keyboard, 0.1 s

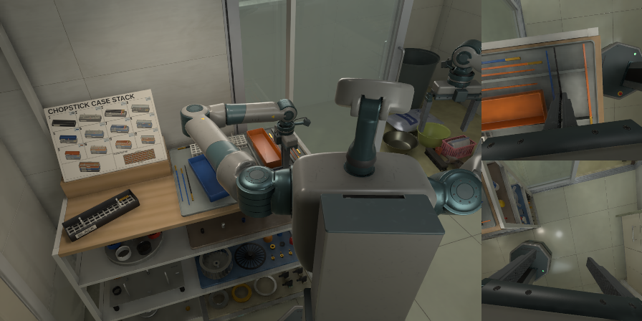R 650 673 988, 0 100 0, 100 0 -8, 128. L 125 897 1109, 0 100 0, 30 0 -95, 4. Base. Camera 951, -4 61 79, 100 7 0

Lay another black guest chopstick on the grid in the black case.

L> a20 r2 s6 q5 x4
